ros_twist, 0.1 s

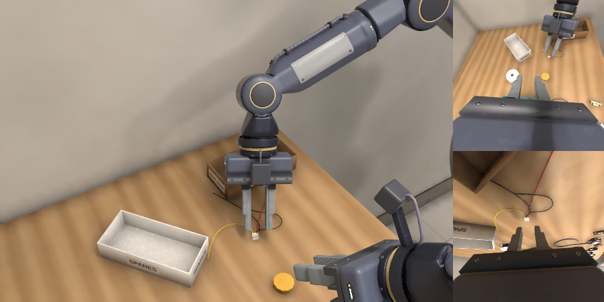R 588 159 822, -7 52 -85, -99 -14 0, 25. L 518 340 957, 60 -46 -65, -75 -61 -26, 26. Camera 601 695 1458, 6 -75 -66, -100 -9 1

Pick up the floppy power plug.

right_twist: {linear: {x: 0.005, y: 0.000, z: -0.019}, angular: {x: 0.00, y: 0.00, z: 0.00}}
right_gripper: {position: 0.025}
left_twist: {linear: {x: 0.000, y: 0.000, z: 0.000}, angular: {x: 0.00, y: 0.00, z: 0.00}}
left_gripper: {position: 0.026}
